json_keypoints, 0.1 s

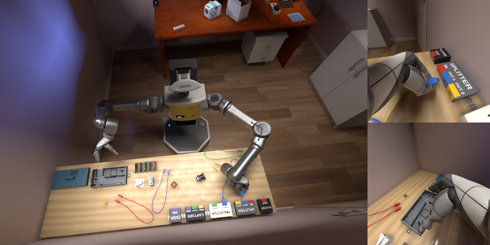R 465 -540 244, 55 15 -82, 25 -97 0, 104, tips 9 -10 133, 25 112 135, 6 113 135, -11 113 131. L 717 356 54, 58 0 -82, 6 -100 4, 6, tips 16 -35 134, 17 -66 135, 7 -48 67, -11 -46 60. Base. Camera 796 -13 1335, -45 -1 -89, 5 100 -3
{"right": {"points": [398.7, -558.1, 342.0, 449.3, -480.6, 243.7, 480.7, -600.2, 243.4], "thumb": [8.8, -10.0, 133.1], "index": [24.9, 112.3, 134.9], "middle": [6.5, 112.7, 135.3], "ring": [-11.4, 113.1, 131.3]}, "left": {"points": [647.8, 355.6, 151.7, 717.7, 342.9, 54.2, 716.1, 368.8, 53.1], "thumb": [16.0, -35.0, 134.0], "index": [16.6, -66.0, 135.3], "middle": [6.9, -48.3, 67.4], "ring": [-11.0, -46.4, 60.1]}, "base": [0.0, 0.0, 0.000]}

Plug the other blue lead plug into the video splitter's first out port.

{"right": {"points": [398.8, -558.2, 341.8, 449.3, -480.7, 243.5, 480.8, -600.3, 243.2], "index": [24.9, 112.2, 134.9], "middle": [6.5, 112.7, 135.4], "ring": [-11.4, 113.1, 131.4]}, "left": {"points": [657.1, 359.4, 137.1, 726.8, 351.5, 39.2, 725.2, 371.5, 38.5], "thumb": [19.0, -46.0, 131.0], "index": [18.6, -55.0, 132.3], "middle": [6.8, -48.1, 67.8], "ring": [-11.0, -45.8, 60.2]}}
